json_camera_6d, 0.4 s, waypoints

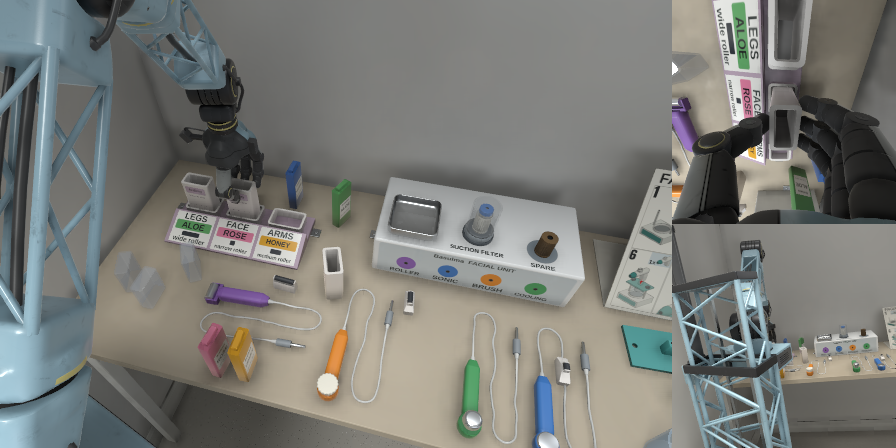R -224 -87 1024, 1 62 78, 25 -76 60, 33, tips 0 -29 175, 30 27 178, 0 27 178, -30 27 178. Camera 831, -1 -66 -75
{"arm": {"position": [-0.224, -0.087, 1.024], "rotation": [-0.968, -0.192, 0.163, 0.252, -0.758, 0.602], "gripper": 0.033, "thumb": [0.000, -0.029, 0.175], "index": [0.030, 0.027, 0.178], "middle": [0.000, 0.027, 0.178], "ring": [-0.030, 0.027, 0.178]}}

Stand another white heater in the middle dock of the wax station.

{"arm": {"position": [-0.224, -0.081, 1.030], "rotation": [-0.968, -0.193, 0.163, 0.252, -0.758, 0.602], "gripper": 0.018, "thumb": [0.000, -0.014, 0.171], "index": [0.030, 0.018, 0.176], "middle": [0.000, 0.020, 0.176], "ring": [-0.030, 0.018, 0.176]}}
